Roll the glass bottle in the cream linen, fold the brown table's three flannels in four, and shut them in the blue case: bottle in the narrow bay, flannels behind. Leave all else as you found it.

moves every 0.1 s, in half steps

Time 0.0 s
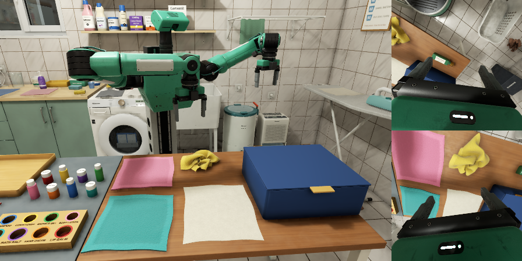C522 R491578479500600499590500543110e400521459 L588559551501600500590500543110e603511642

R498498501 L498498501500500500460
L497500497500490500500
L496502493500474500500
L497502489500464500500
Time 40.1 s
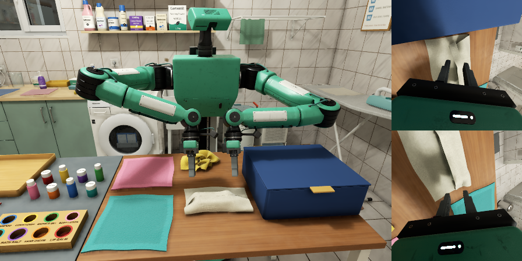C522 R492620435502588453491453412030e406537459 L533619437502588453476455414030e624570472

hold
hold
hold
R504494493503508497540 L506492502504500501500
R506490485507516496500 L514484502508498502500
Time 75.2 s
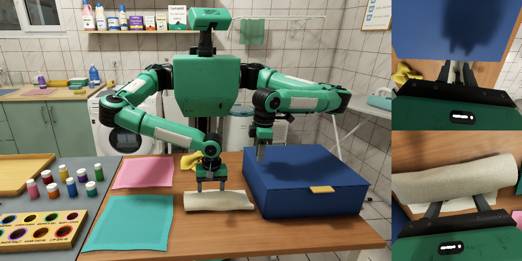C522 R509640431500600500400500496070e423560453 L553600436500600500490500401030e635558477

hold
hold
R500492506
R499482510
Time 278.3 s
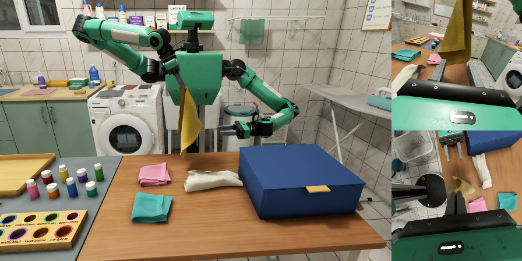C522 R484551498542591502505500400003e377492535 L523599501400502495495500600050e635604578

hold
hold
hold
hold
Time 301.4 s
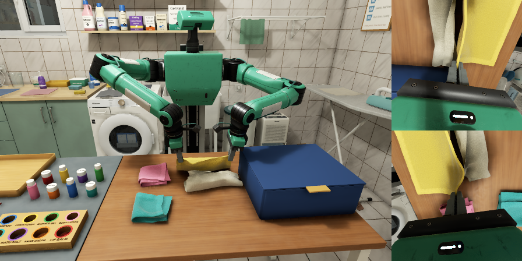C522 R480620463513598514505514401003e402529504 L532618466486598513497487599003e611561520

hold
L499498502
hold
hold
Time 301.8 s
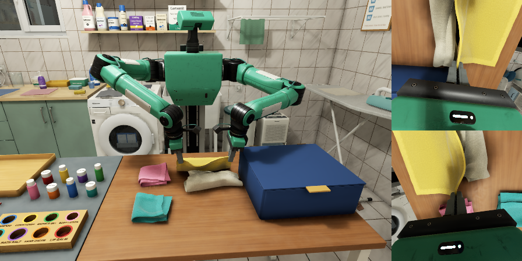C522 R480620463513598514505513401003e402530503 L532619465486598512497487599003e610562520

hold
hold
R500498515494500500500 L499498512494500498500
R499498527487500501500 L500500525488500499500
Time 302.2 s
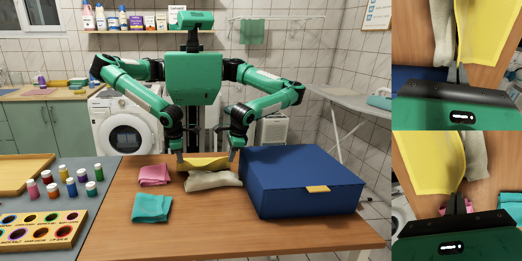C522 R480620464513598512505511401003e401529504 L531619466486598511497489599003e611561520

R498500537479500501500 L500500537480498497500
R499504543475500500500 L501502544476498496500
R500506546475502500500 L501504544476500498500
R498508545475502501500e492482508 L501508542476498498500
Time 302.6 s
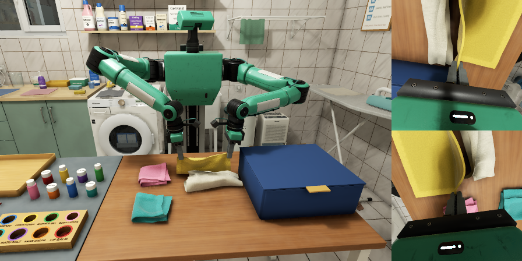C522 R480622472513599495504494400003e398522507 L532620474488599494495506600003e619561526

R499510543475502501500e486502505 L499512541473498499500
R499514543475502500500e483516502 L499514541473500499500
R499516543476500498500e484526500 L499514541476500498500
R499518541474500497500e490528497 L499518541476498498500
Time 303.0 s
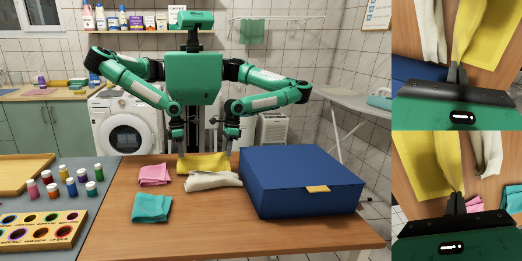C522 R480625482513596476503475403003e395524507 L532623483490596474495525597003e624563531

R498520539473502499500 L500520539475498500500
R498520539475502500500 L500520539475500500500
R500520539478502498500 L500520539480500499500
R500522539480502499500 L498522539482498499500
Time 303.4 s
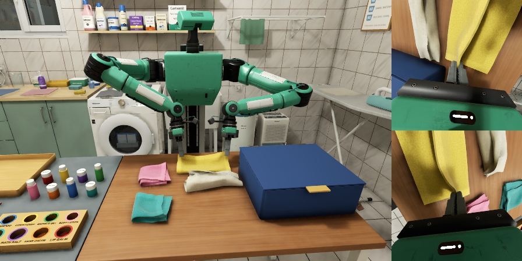C522 R480630490514590458502458409003e395530506 L532628492490590457494542590003e628568536

R498524539482500499500 L496524538482498499500
R498524539482500499500e515544490 L497526541482500499500e499528512
R496524538482502499500e520546489 L498526539482500499500e501528513
R496524536482502499500e522550489 L499524535482500497500e497532512
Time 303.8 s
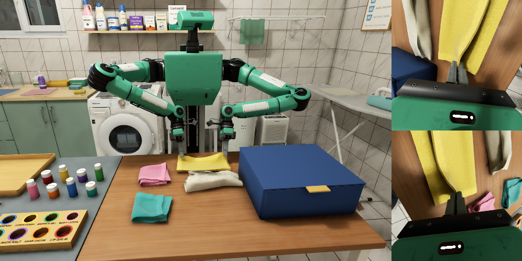C522 R479635499514583446501446416003e398540504 L532634500491583445493555584003e628575539

R499520529484500498500e519544493 L499520529486498498500e495530509
R499514520490500499500 L497514520490500499500
R499506510 L497506510
hold
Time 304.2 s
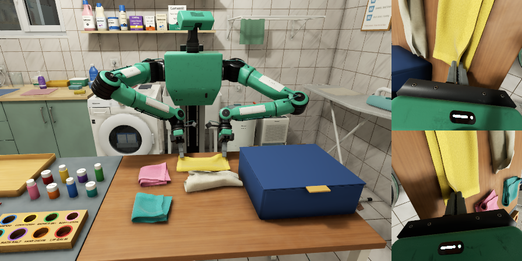C522 R479639503514579440500439421003e401547502 L531637504492579439493561579003e628580540

hold
R497500510494500498500 L494498507498500501500e487456465
R498500516490502499500 L497498510494498500500e475420439
R497500512 L502498507e482438458
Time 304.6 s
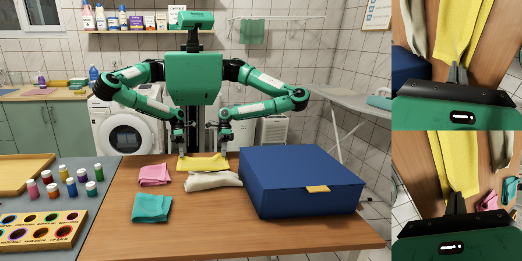C522 R479639505514576437499436423003e402550502 L531637505491577437492563577003e625571534

Le495476486
hold
hold
R501496513496500499519 L490498506499502502519e466442458
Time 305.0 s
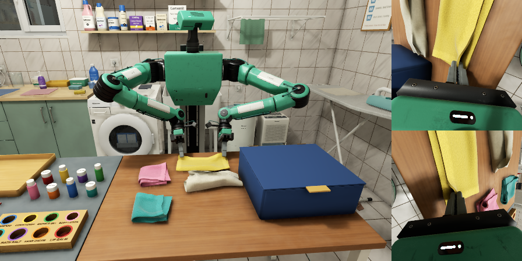C522 R479639505514576437499436423003e402550502 L531637505492577437492563578003e624568532

R499494518492500498500 L497496505498500501500e435384427
R497496512 L506494502497498497500e451412450
L506498502e480466482
hold
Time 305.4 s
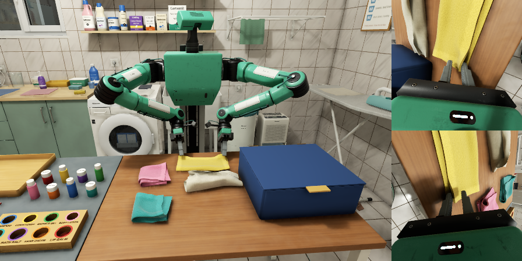C522 R479639507514574434499434425022e404552501 L531637506492576436492564577022e615552522

R501496502
hold
hold
R499496512508498500500 L497494512508500500500e518506511
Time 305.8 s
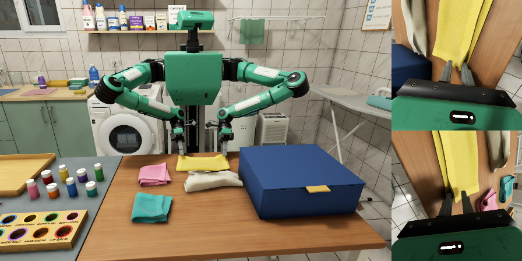C522 R479638507514574434499433425022e404552502 L531637506492576436492564577022e615551522

R498492522518498503500 L498490524518502501500e528504520
R498484524524498502500 L500486531527502501500e524484517
R496476522531498502500 L500480531531502502500e516460510
R495468517534498503500 L499470527532502503500
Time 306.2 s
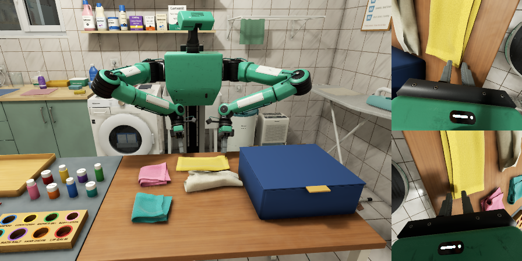C522 R479635512514585449501448415022e400544503 L532635511491587451493549587022e619548525

R498464514532500503500 L501464521532500503500
R500458506531508500500 L507456512529492501500
R502454501529514500500 L514448504526484503500
R505450491527518501500 L523442500524482502500
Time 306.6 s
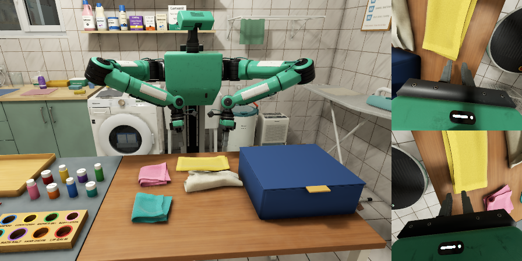C522 R479626513512595470497470405022e394532506 L533625514491595471487528595022e623536529

R510450486527520501500e497454512 L528436497523480500500e526446534
R512454485527522501500 L533436494525478500500e524450535
R512464485525522500500 L533438492522478502500
R512476485518524501500 L535444493518476501500
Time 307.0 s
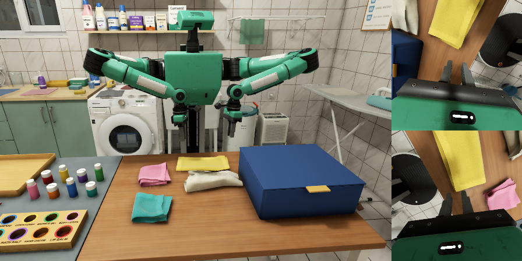C522 R482617510508599488481489402022e394524508 L540611513493599487472510595022e630526538

R514486485512528501500 L536450491513472499500
R518492486508532502500 L538454490509468498500
R520494489506532502500 L540456488505468497500
R522494489505532503500 L544456489505468497500
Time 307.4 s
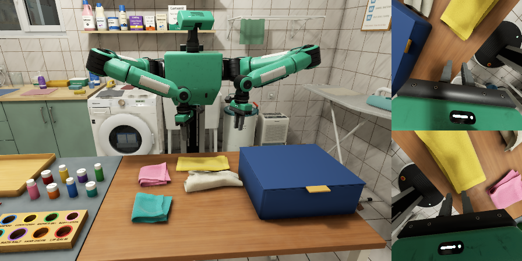C522 R486614506505600494459496409022e398524506 L549601510496600493451504587022e636523546

R526494488505532503500 L545458487505468497500e518486534
R530494489504534501500e536496489 L547460486505466497500e518488534
R528496489504532501500 L545464487505468497500e517496529
R528496489503532503500 L545466487504468499500e515496529
